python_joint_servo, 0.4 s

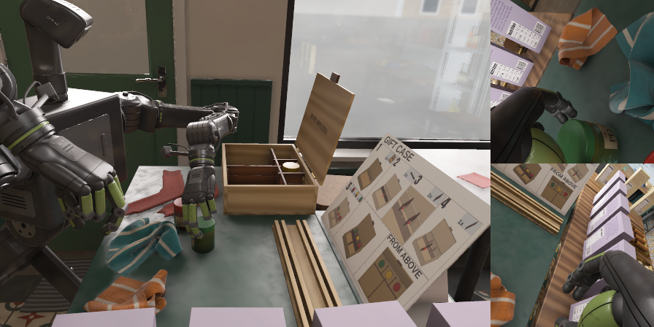R joints 131 82 -87 135 102 -88 42, 321 -265 1050, -1 1 -100, 97 26 0, 28, tips 15 25 124, 24 69 125, 6 69 125, -10 40 66, -22 39 59. L joints 76 48 -76 134 72 -61 -4, 354 56 867, 26 2 -97, -8 100 1, 70, tips 14 -4 125, 24 -89 126, 6 -89 125, -10 -40 66, -22 -39 60. Torso joints 311. Base. Camera 666 -646 1347, -27 88 -38, 95 30 4
right.servo_j([2.282, 1.426, -1.514, 2.360, 1.776, -1.531, 0.735])
right.gripper.move(0.028)
right.move_thumb(0.015, 0.025, 0.124)
right.move_index(0.024, 0.069, 0.125)
right.move_middle(0.006, 0.069, 0.125)
right.move_ring(-0.010, 0.040, 0.066)
right.move_little(-0.022, 0.039, 0.059)
left.servo_j([1.321, 0.845, -1.335, 2.337, 1.263, -1.066, -0.077])
left.gripper.move(0.070)
left.move_thumb(0.014, -0.004, 0.125)
left.move_index(0.024, -0.089, 0.126)
left.move_middle(0.006, -0.089, 0.125)
left.move_ring(-0.010, -0.040, 0.066)
left.move_little(-0.022, -0.039, 0.060)
torso.move(0.311)
base.move(0.000, 0.000, 0.000)

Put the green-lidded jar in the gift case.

right.move_index(0.024, 0.068, 0.125)
right.move_little(-0.021, 0.039, 0.059)
left.servo_j([1.322, 0.845, -1.335, 2.337, 1.263, -1.066, -0.077])
left.gripper.move(0.059)
left.move_thumb(0.015, -0.010, 0.125)
left.move_index(0.023, -0.083, 0.126)
left.move_middle(0.006, -0.082, 0.125)
left.move_little(-0.021, -0.039, 0.060)
